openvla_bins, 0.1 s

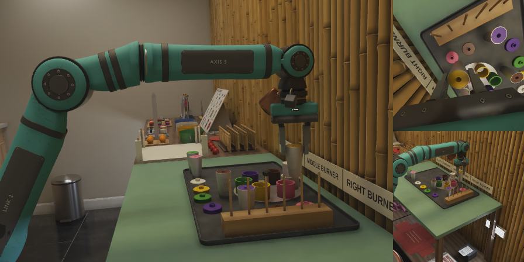R 253 49 915, 6 99 15, -99 5 11, 45. Base. Camera 1168, -6 -99 -15

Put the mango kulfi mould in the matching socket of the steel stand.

117 130 140 129 134 128 92 128 128 128
